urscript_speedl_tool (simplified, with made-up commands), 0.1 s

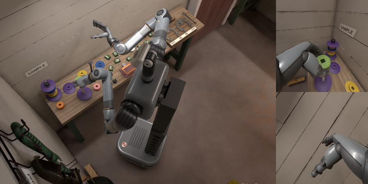R -237 1204 1033, -98 -17 3, 5 -7 100, 96, tips 17 -13 122, 29 106 123, 6 107 125, -18 107 121. L -350 1449 785, -38 81 44, 75 0 66, 49, tips 16 -12 124, 26 -77 125, 6 -77 125, -14 -42 56. Base. Camera 1685, 4 90 44, 100 -4 0

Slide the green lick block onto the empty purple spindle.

right: speedl(in_tool([0.000, 0.000, 0.000, 0.00, 0.00, 0.00]), a=5)
right: rq_move(0)
right: set_thumb([0.000, 0.000, 0.000])
right: set_index([0.000, 0.000, 0.000])
right: set_middle([0.000, 0.000, 0.000])
right: set_ring([0.000, 0.000, 0.000])
left: speedl(in_tool([-0.032, -0.016, 0.051, 0.02, -0.12, 0.02]), a=5)
left: rq_move(165)
left: set_thumb([0.000, 0.000, 0.000])
left: set_index([0.000, 0.000, 0.000])
left: set_middle([0.000, 0.000, 0.000])
left: set_ring([0.000, 0.000, 0.000])
set_base([0.000, 0.000, 0.00])
